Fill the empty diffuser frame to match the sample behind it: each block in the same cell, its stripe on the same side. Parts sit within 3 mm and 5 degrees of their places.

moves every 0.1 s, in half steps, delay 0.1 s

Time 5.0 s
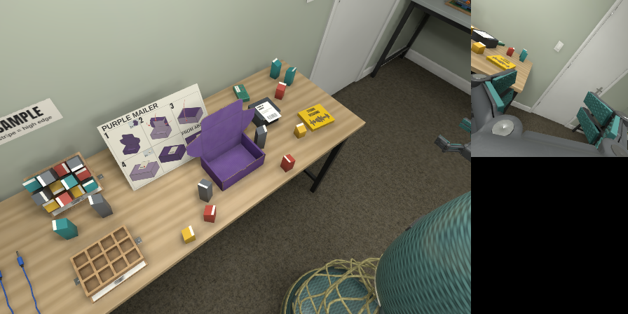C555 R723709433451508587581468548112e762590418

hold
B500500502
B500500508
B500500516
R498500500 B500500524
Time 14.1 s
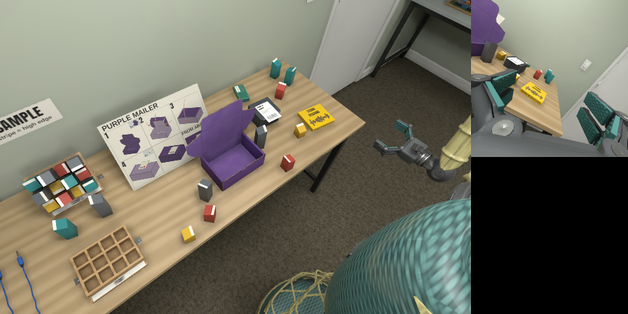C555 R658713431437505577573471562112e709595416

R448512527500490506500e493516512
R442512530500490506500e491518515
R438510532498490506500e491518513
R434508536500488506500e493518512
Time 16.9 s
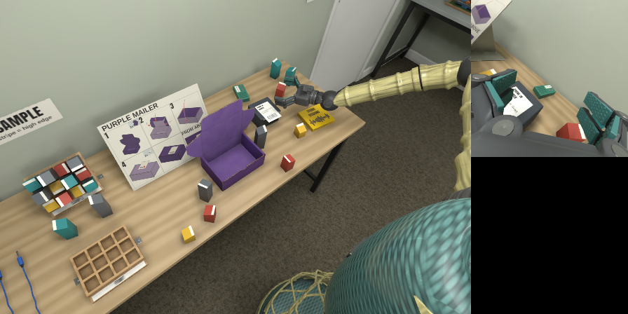C555 R559722498414523546542479588112e697638432

R489490549491502491500
R495490544491500491500
R499488544489500491500
R503488544489502493500
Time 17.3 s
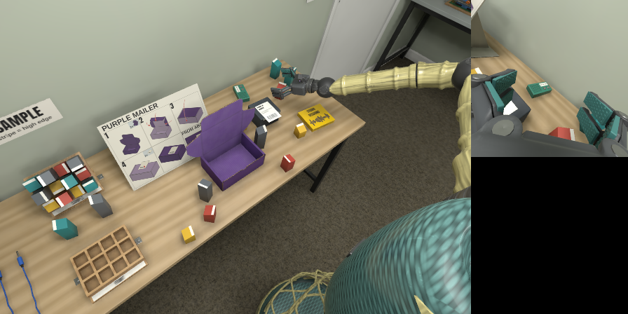C555 R556720508417532545541482589112e696641432

R509490542491502493500
R511488539491502493500e519560489
R514488535489500493500e519552489
R520488537490500495500
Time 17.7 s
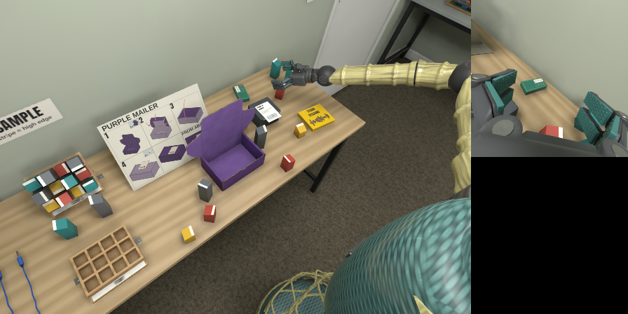C555 R557717517419540543541486590112e697647432

R518482533490500497500
R520490527492500497500e506516496
R520488523492502497500e504516498
R519492521492502497500
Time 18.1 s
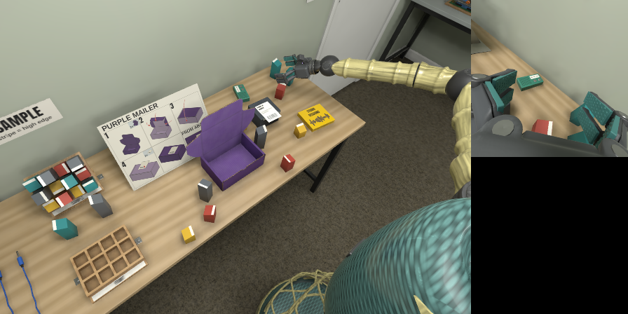C555 R561715524420545539541492591112e698653431

R517490519494500498500
R517490517494500498500e502514498
R517494513494500498500e502514498
R515494509496500498500e504506498
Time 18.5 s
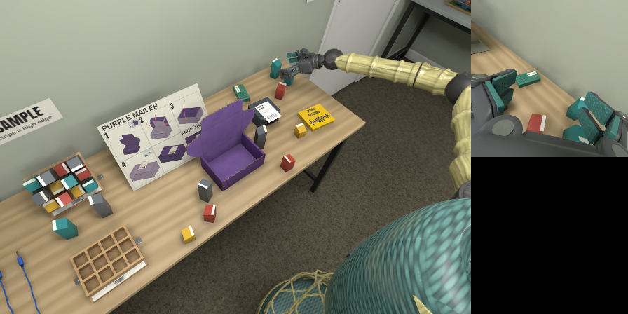C555 R565713528421549537541497591112e699656430

R513494509496500498500e500506500
R511494507e500506500
R506494504498500498500e502504498
R504498502e500504500
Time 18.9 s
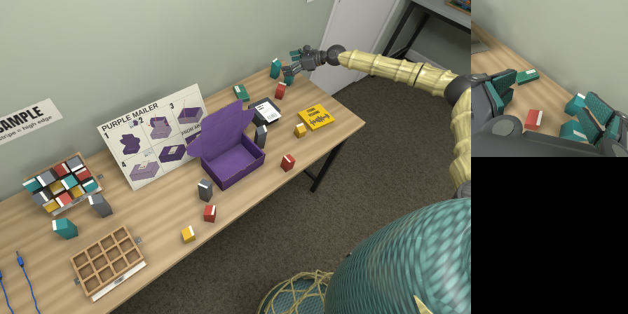C555 R568712531421551535541499591112e700657430

hold
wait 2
R500498498
hold
R500498498
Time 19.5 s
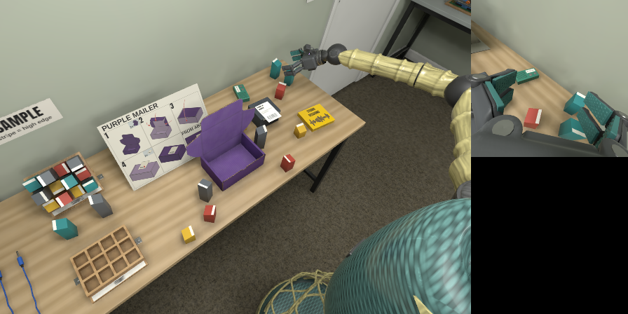C555 R569712531422552535541500591112e700657430

R500496496
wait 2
R498498498
hold
R498506498500500500486
R496530496
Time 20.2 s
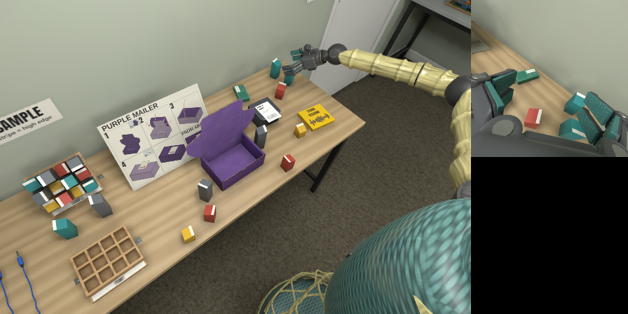C555 R569712531422552535541500591112e700657430

R491554493498502502469
R487572491
R488578493500502500484
R491576493
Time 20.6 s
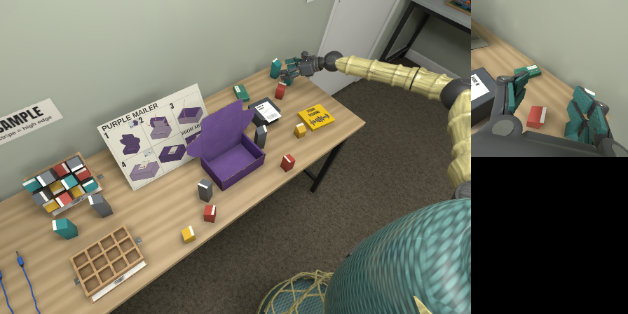C555 R567722530422551535541501591080e698662430

R491568493
R496558494
R498550496
R498540498
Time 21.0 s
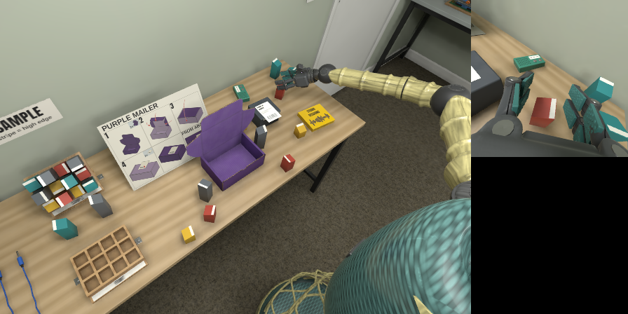C555 R566737529422551535542501591066e694669430

R500530498
R500514498
hold
hold
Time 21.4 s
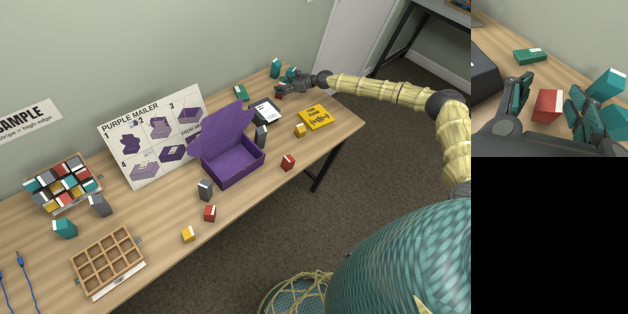C555 R566744529422551536542501591066e693674429

R500498500500500500463
hold
hold
hold
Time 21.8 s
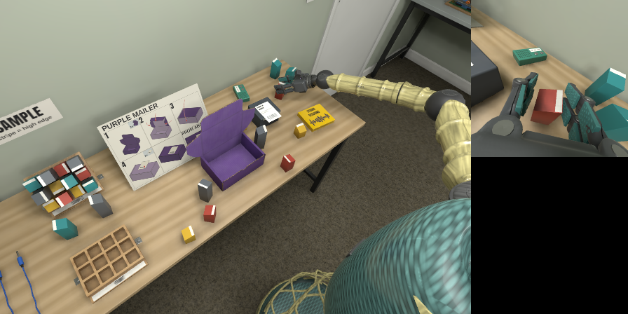C555 R566744529422551536542501591040e693674429

hold
hold
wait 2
R500480498
R500458498
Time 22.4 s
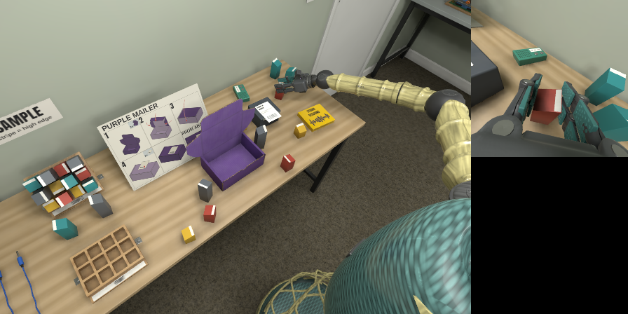C555 R566744529422551535542501591039e693674429

R500436498500500500500
R498422498
R496410498
R492404495
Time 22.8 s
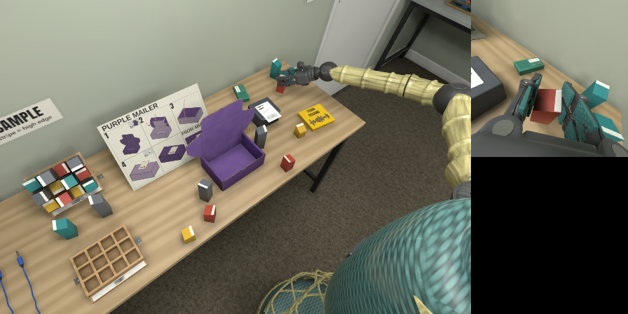C555 R566730529422551536542501591039e696666430

R467418480500496500500
R440438466500492500500
R423454459500490500500
R425462457500490500500
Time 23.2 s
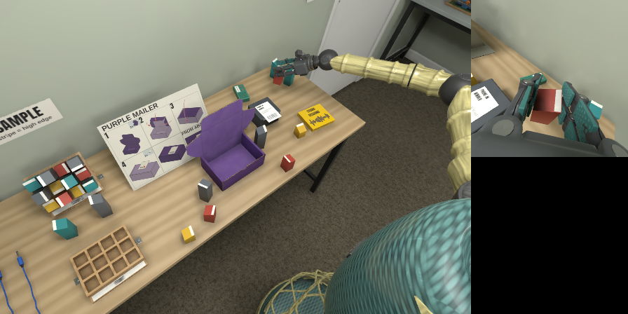C555 R557714524421551533539501592039e696657432

R439468462500492500500
R456476471500494500500
R473486484
R488496493500498500500
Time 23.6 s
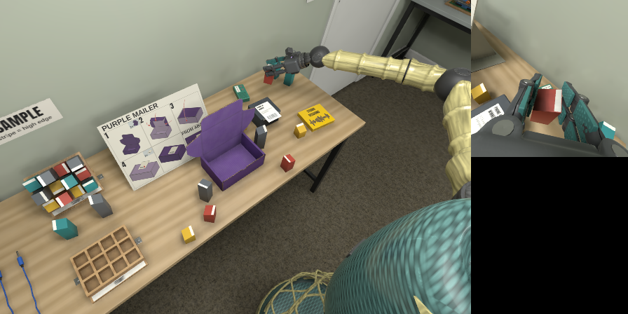C555 R546708517419551529534501594039e690654434

hold
hold
hold
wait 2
R502500500
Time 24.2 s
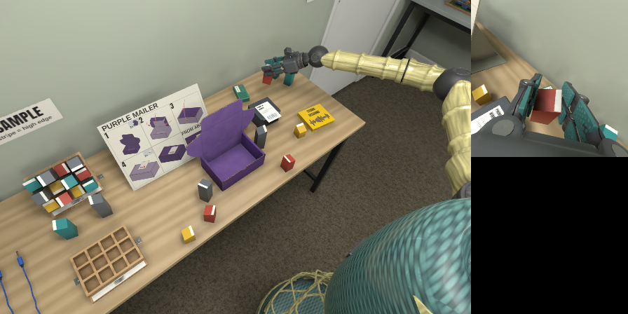C555 R545708517419551528533501594039e689654434

hold
R502498500
hold
hold
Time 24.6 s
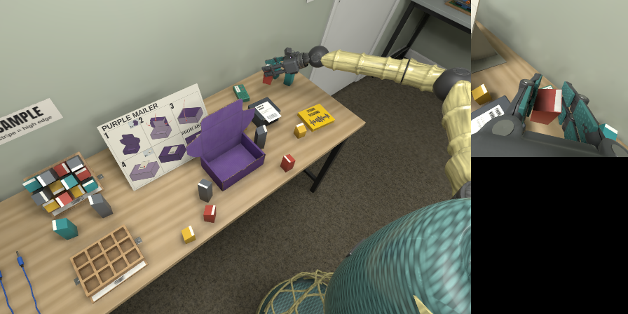C555 R545708517419551528533501594039e690654434

R471484480500496500500
R441470462500492500500
R420462447500490500500
R414456439500488500500
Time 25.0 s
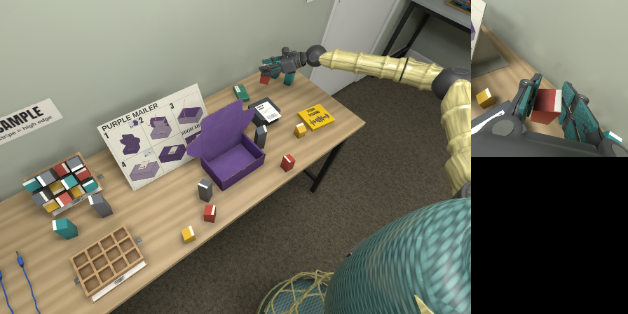C555 R540706513418551526531501595039e687653435

R412452438500488500500
R416452437500488500500
R418456435500486500500
R415454433500486500500
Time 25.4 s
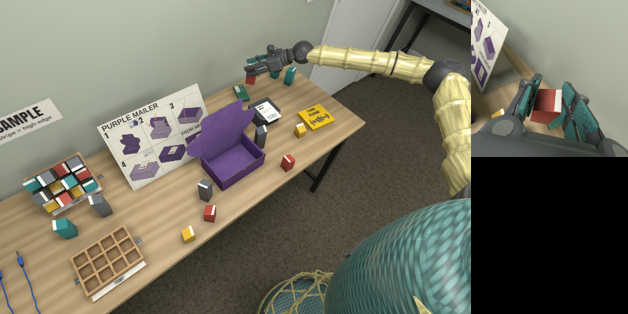C555 R522696501416551519523501597039e677649439

R417452433500488500500
R417454431500488500500
R419454427500486500500
R423454427500486500500
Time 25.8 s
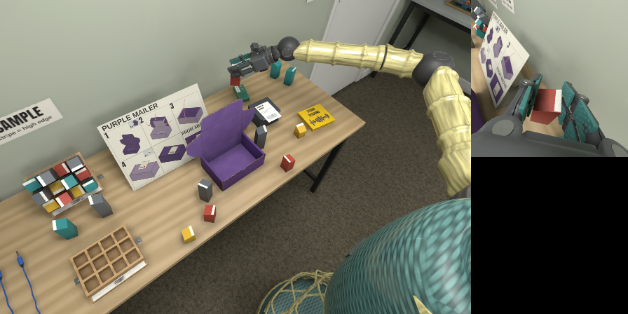C555 R504686486415551511513501599039e666644441

R427456429500488502500
R427460425500488502500
R425470421500486500500
R424484417500486500500
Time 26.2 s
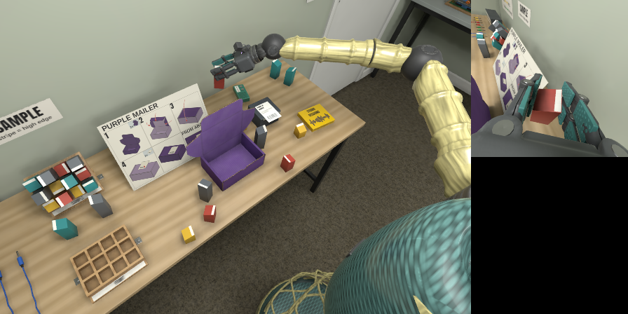C555 R488677471414551503504501600039e654640442

R426494415500486500500e438506502
R428498412500486500500e436508498
R430500412500486502500
R432504410500486500500
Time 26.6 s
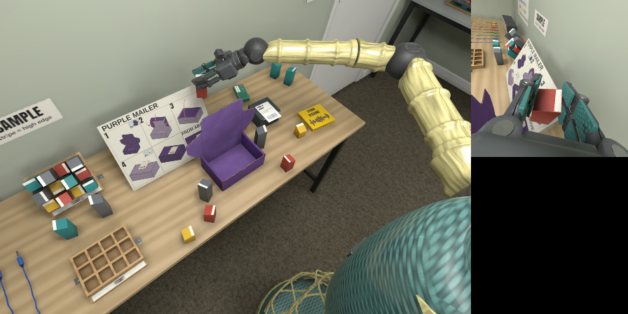C555 R471675453414551494493501600039e640639443

R432496408500486500500
R436502404500486500500
R438504404500486502500
R440504404500486500500
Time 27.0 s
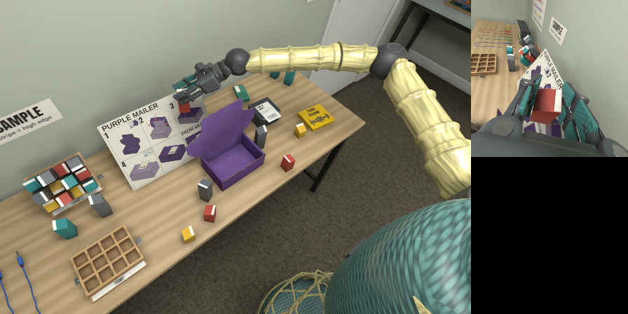C555 R457676433416551485482501598039e626639441

R442504404500486500500
R443504401500486500500
R448516403500488500500
R452528403500488500500
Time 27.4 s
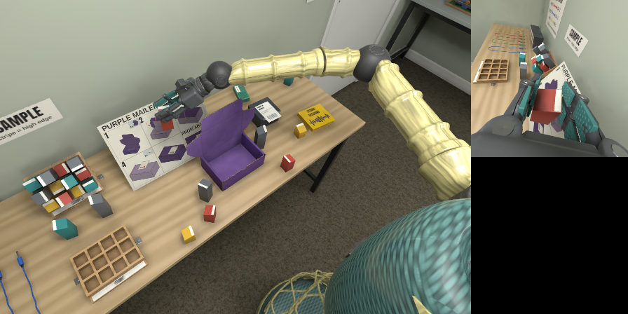C555 R444677412418551476472501596039e611640438

R456536405500486502500
R458540407500486502500
R458544405500488500500
R460546402500488500500
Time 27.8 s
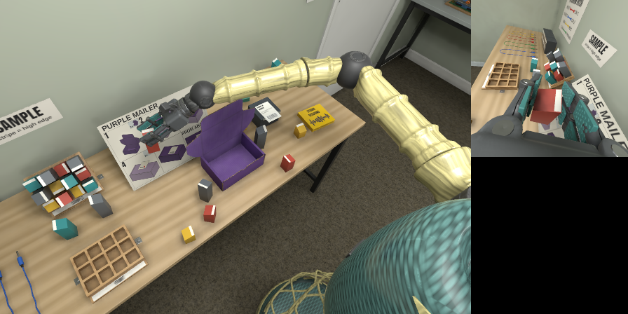C555 R434685391420551468463500593039e598644434

R464550406500488500500
R468556410500490500500
R470558410500490500500
R470558408500488500500
